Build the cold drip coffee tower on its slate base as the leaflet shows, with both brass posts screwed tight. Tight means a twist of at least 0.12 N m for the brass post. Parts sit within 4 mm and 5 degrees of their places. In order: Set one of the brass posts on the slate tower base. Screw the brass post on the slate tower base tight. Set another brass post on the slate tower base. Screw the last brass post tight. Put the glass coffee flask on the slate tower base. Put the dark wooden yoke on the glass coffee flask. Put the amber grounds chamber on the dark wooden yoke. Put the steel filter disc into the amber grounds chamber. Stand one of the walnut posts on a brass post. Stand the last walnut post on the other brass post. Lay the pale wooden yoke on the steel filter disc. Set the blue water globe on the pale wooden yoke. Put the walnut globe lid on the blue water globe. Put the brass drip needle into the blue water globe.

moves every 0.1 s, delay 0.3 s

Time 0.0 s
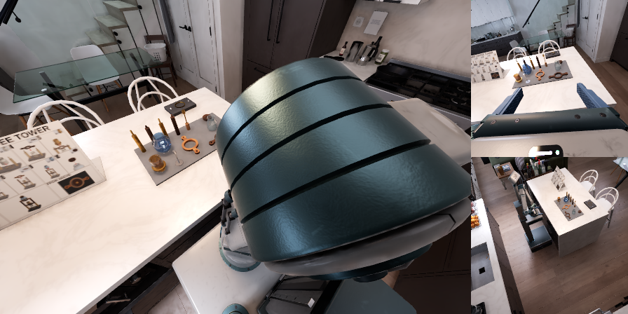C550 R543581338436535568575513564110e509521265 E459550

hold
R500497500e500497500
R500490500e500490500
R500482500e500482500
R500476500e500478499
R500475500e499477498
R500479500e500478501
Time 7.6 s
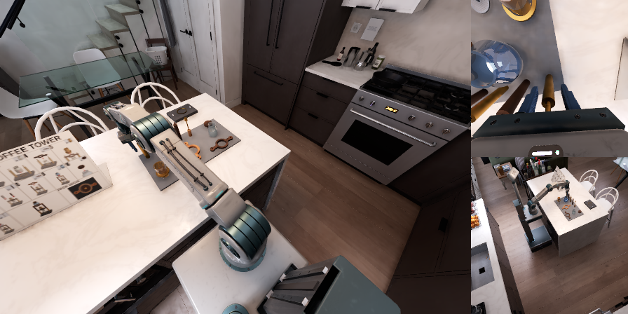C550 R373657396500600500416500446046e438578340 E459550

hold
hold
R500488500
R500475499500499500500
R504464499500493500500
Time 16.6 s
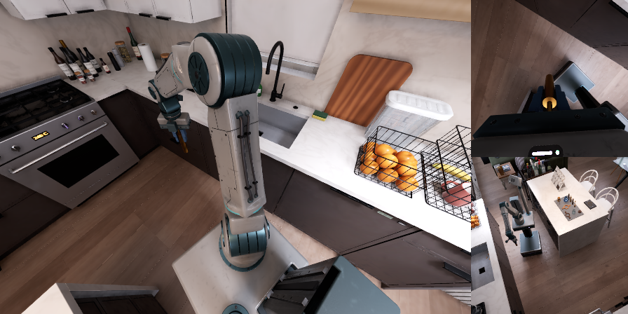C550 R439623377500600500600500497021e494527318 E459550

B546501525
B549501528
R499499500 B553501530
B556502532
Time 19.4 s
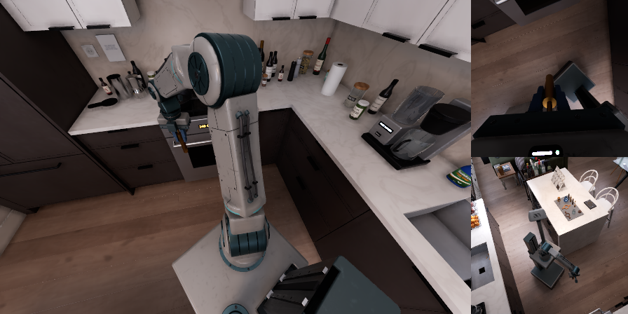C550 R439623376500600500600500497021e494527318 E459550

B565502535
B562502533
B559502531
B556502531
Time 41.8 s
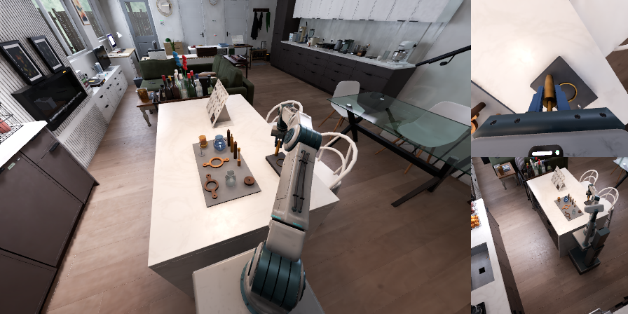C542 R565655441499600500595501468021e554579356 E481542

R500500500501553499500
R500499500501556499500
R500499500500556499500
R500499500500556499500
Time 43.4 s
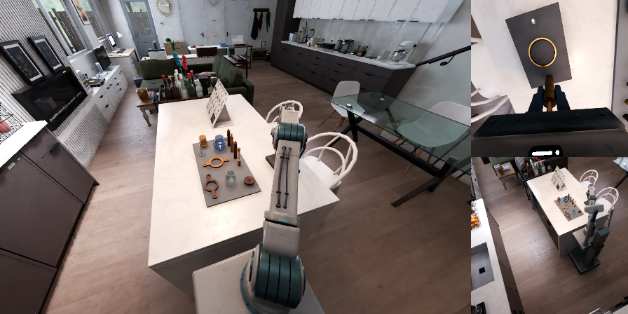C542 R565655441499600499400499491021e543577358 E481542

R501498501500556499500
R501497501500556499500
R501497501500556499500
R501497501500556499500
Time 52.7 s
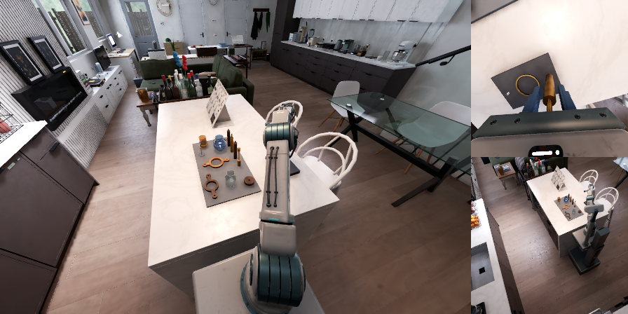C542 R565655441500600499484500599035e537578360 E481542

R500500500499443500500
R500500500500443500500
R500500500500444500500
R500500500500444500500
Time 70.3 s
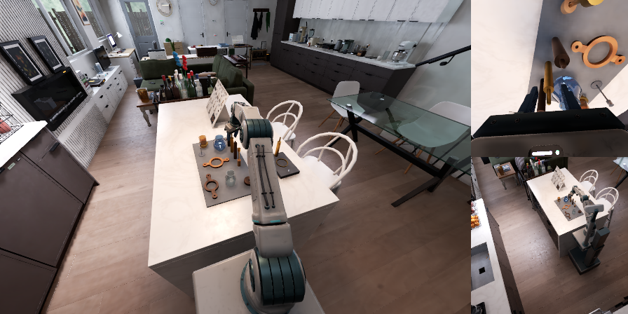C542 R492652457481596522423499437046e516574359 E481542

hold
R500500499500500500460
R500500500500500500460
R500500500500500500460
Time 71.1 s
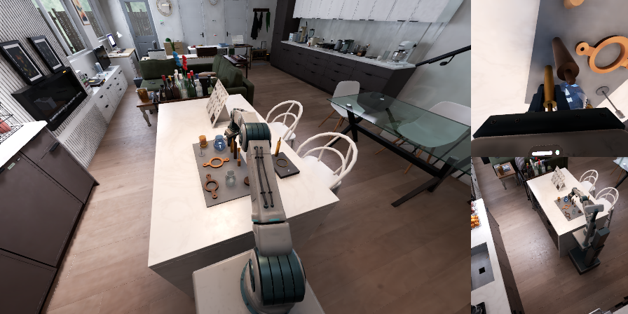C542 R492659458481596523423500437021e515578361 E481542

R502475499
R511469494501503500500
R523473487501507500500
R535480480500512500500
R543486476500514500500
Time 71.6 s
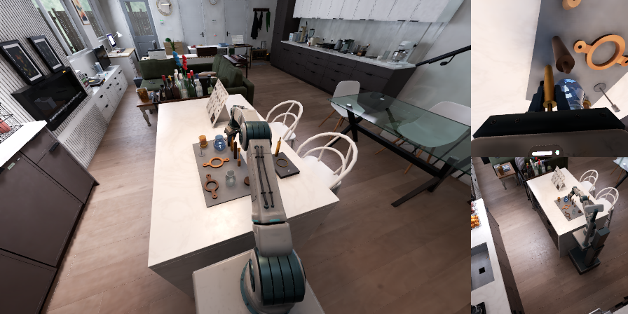C542 R492655458481596522423500437021e515576360 E481542

R548490473500516500500
R549491473500516500500
R549491473499515500500
R548492473499515500500
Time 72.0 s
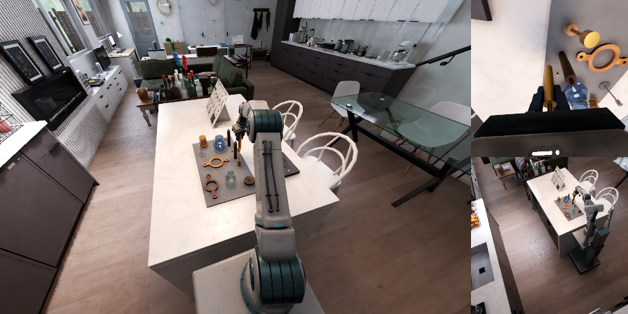C542 R504647451485595526414500449021e520562352 E481542

R549492473500516500500
R549493472500516500500
R548494472500515500500
R549496473500515500500
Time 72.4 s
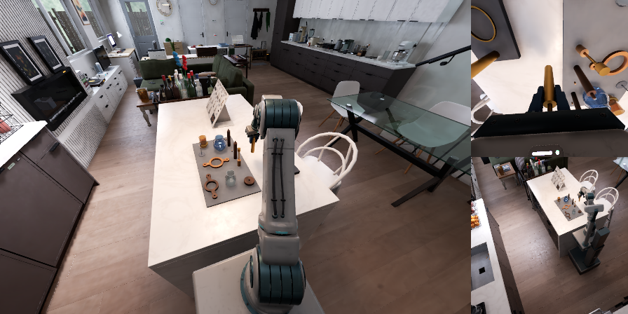C542 R527644438492596528404500472021e526551343 E481542

R548497473500516500500
R549498472500516500500
R548498472500515500500
R548499472500515500500
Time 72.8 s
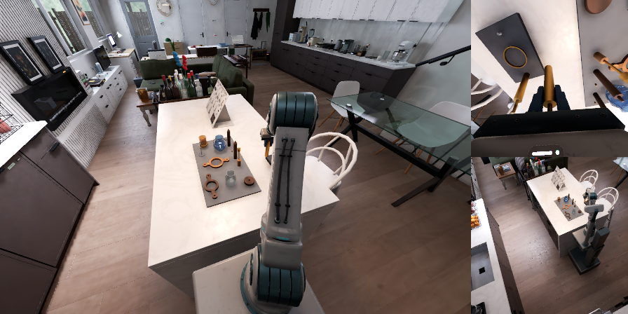C542 R547642427498595530400500494021e531544334 E481542

R545501474499516500500
R540503477500516500500
R528507484500510500500
R518510489500504500500
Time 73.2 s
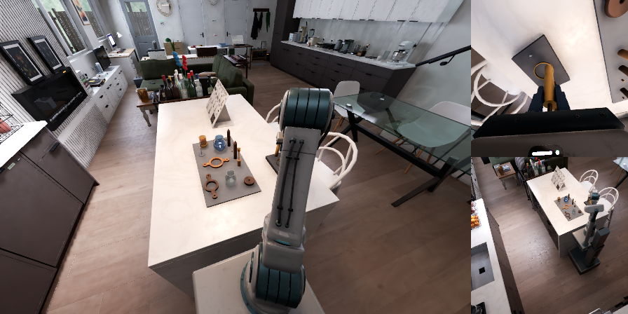C542 R567642415505595529401500516021e535540328 E481542

R509509495
R503505498
R500501500
hold
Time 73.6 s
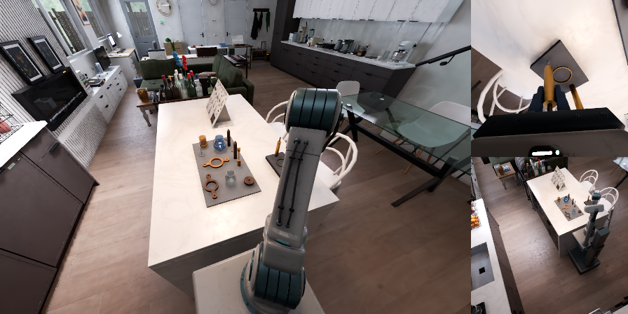C542 R578646409508596528404500529021e538540327 E481542

hold
hold
R499499499
hold
R500499500
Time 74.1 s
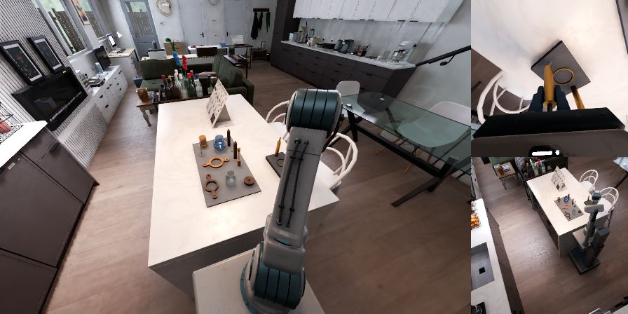C542 R578647409508596528404500529021e539540328 E481542

hold
hold
hold
R499504500
R498510500
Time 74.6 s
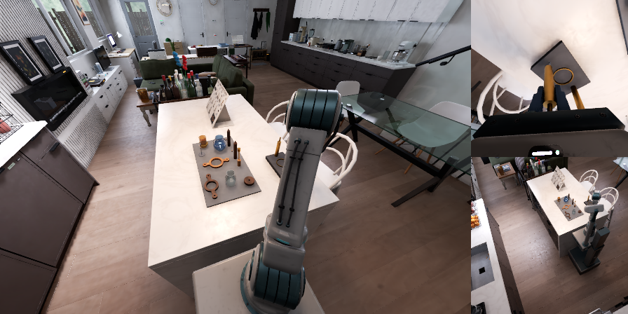C542 R578647409508596528404500528021e539540328 E481542

R498512500500500501500
R498510500
R499507500
R499506500
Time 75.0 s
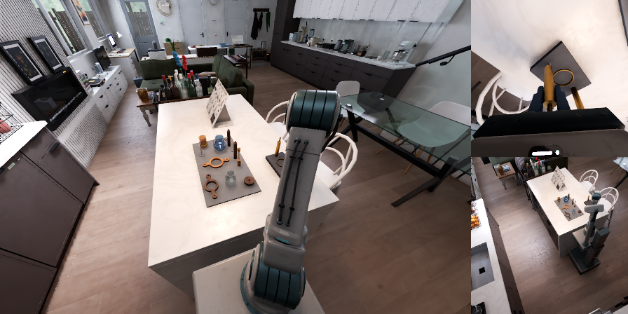C542 R578650409508596528404500528021e540541329 E481542

R500505499
R500505499
R500503500
hold
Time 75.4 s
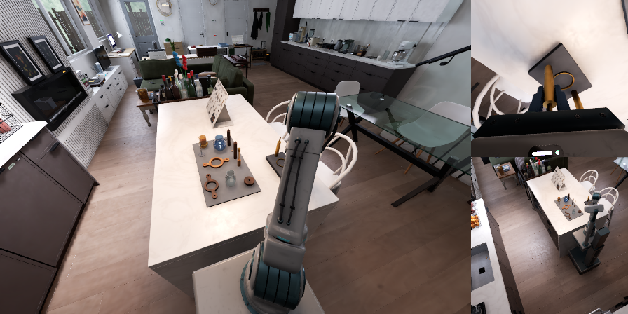C542 R578653409507596528404499529021e541542331 E481542

hold
R500502500500500500522
hold
R500501500
hold
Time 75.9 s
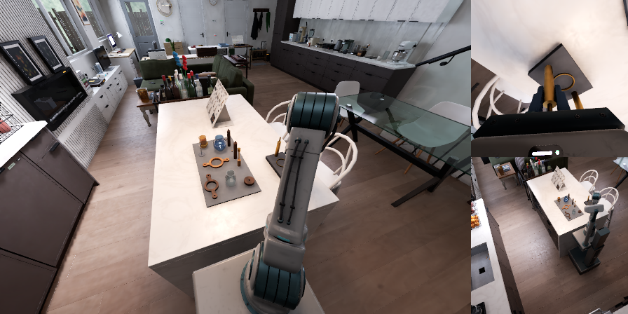C542 R577654409507596528404499528021e541543331 E481542

hold
hold
R499500500499487500500
R498500500497473500500
R499501499496460500500
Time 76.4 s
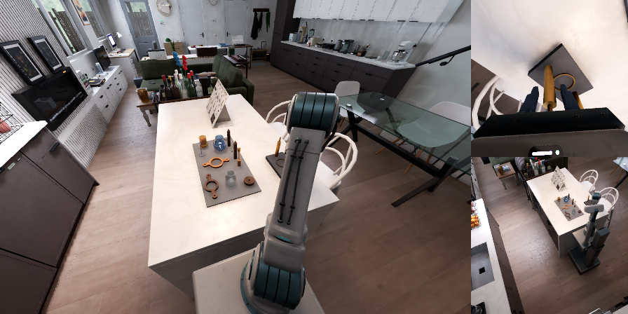C542 R578654409507596528404499528043e541543331 E481542

R498501499495453499500
R497501498495450498500
R497501498495449498500
R499500498495449497500
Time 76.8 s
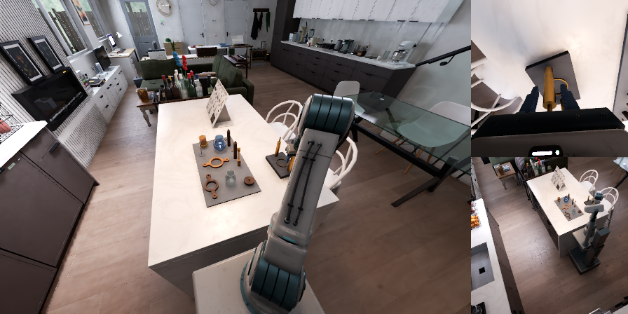C542 R577655409498597526400499495043e548544330 E481542

R500500498496449496500
R500500498497449496500
R500500498498449496500
R501501498499449495500
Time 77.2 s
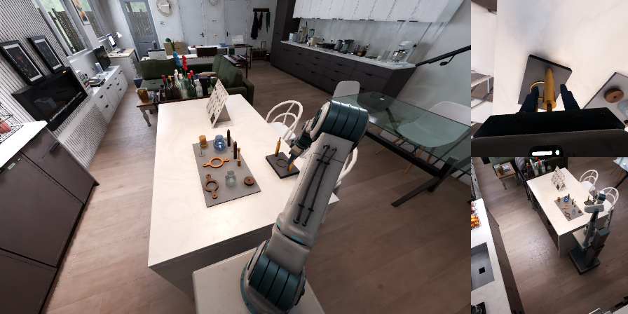C542 R576655409486598513429500430043e558549331 E481542

R501501499499449495500
R501500499500449495500
R502500500501449495500
R502500500502449496500
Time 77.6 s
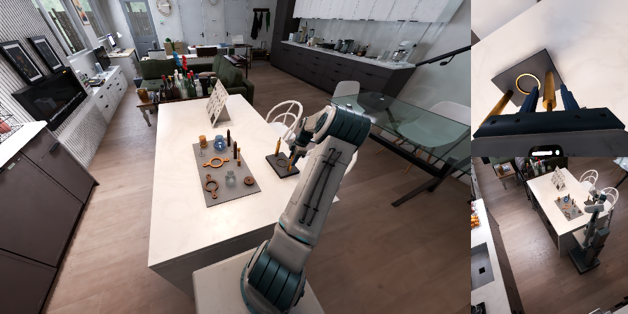C542 R576655408487599501495500400043e563553333 E481542

R501501500503450497500
R501501501503456497500
R500500501502464498500
R500499501502476499500
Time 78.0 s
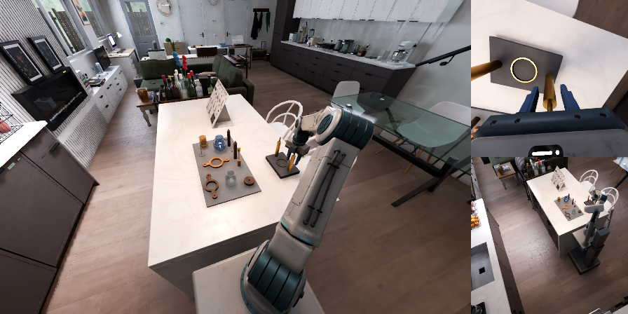C542 R577655408496600496563500423043e565555333 E481542

R500500500501487500500
R501500500501494500500
R500500500500496500500
R500500500500497500500
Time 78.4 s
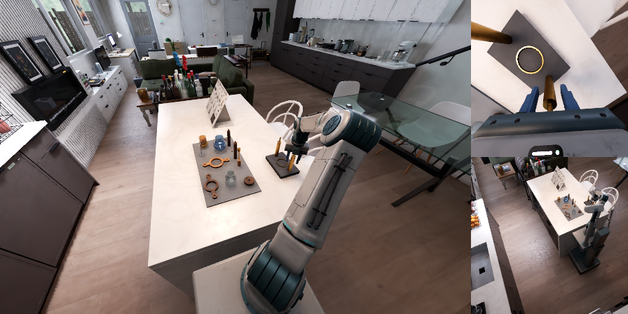C542 R577655408500600500594500467043e568555331 E481542

R500500500500498500500
Re505503498
hold
hold
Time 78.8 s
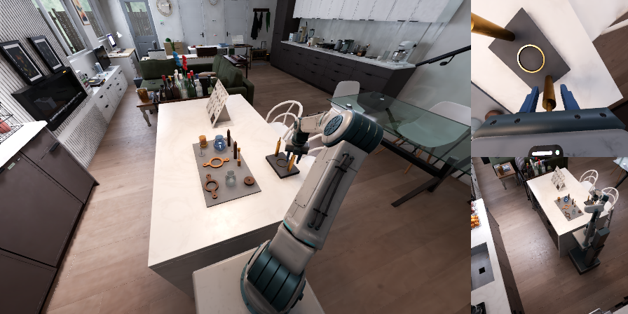C542 R577655408500600500596500472043e568555330 E481542

hold
hold
R500500500500500500492
R500500499500500500460
R500500499500500500462
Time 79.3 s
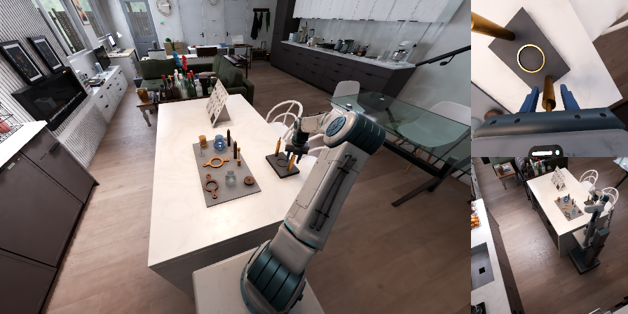C542 R577655408500600500596500473043e570556330 E481542

hold
hold
R501500499500503499500
R501500499500522499500
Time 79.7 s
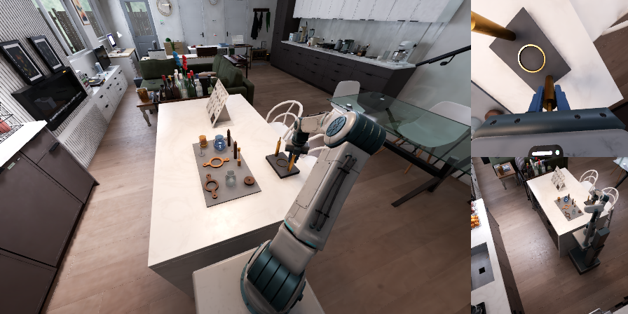C542 R577655408499600500596501473021e570556329 E481542

R501499499500544499500
R501499499501555499500
R500499499501557499500
R500499500501556499500
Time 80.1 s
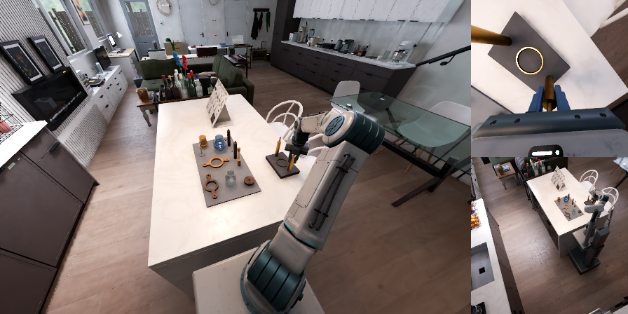C542 R577655408499600500589501454021e569555330 E481542

R500499500501556499500
R500498500501557499500
R500498500501557499500
R500498500501557499500
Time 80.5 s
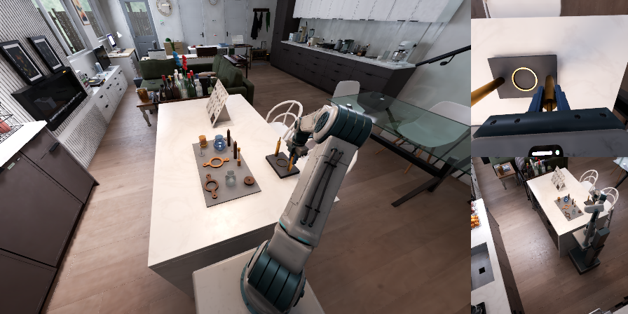C542 R577655408499600500528500404021e562553332 E481542

R500498501501556499500
R500498501501556499500
R500497501501557499500
R500497502501557499500
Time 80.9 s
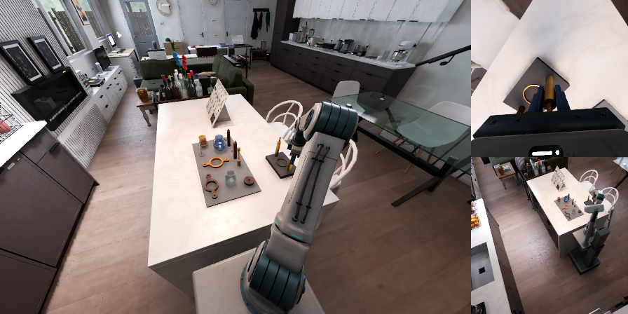C542 R577655408499600500449499414021e556551334 E481542

R500497502501557499500
R500497502501556499500
R500497502501556499500
R500497502501557499500
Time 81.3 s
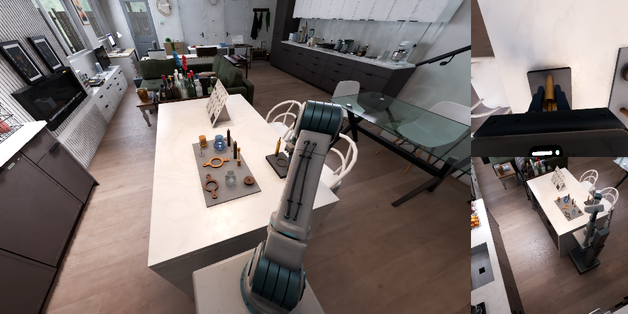C542 R577655407499600499402499479021e549551337 E481542

R500497502501557499500
R500496502501556499500
R500496501501556499500
R500496501501557499500
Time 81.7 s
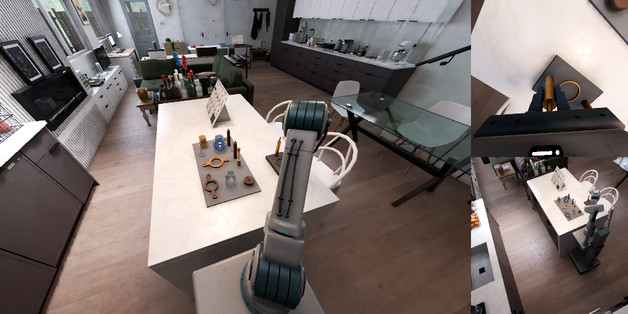C542 R577655407499600499412499548021e543551340 E481542

R500496501501557499500
R500496501501556499500
R500496501501556499500
R500496501501557499500
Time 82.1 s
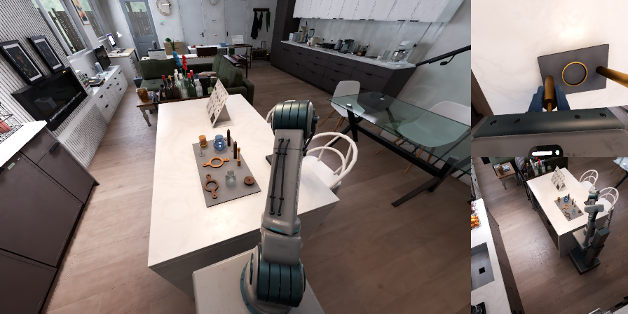C542 R577656407499600499485500599021e536552343 E481542

R500496500501557499500
R500496500501557499500
R499495500501556500500
R499495500501556500500
